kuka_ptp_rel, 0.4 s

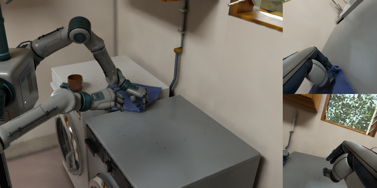R joints 77 91 112 141 53 33 -126, 479 -120 1115, 34 55 -76, 85 16 50, 20, tips 15 30 122, 21 65 123, 4 65 123, -12 65 120, -28 67 108. L joints 125 -9 -23 108 -54 56 13, 602 276 872, 33 5 -94, -90 34 -29, 0, tips 17 -34 120, 22 -49 119, 4 -46 122, -13 -48 119, -28 -49 106. Torso joints 809. Camera 553 -1116 1693, 2 88 -47, 100 -1 3

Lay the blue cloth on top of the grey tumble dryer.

R: PTP_REL {A1 -4.86, A2 7.97, A3 -3.01, A4 -1.06, A5 19.54, A6 -9.89, A7 -32.26}
R: GRIP(20.1)
L: PTP_REL {A1 0.05, A2 -0.17, A3 11.82, A4 -5.17, A5 14.22, A6 -7.73, A7 -8.57}
SET_torso({t1 -1.6})
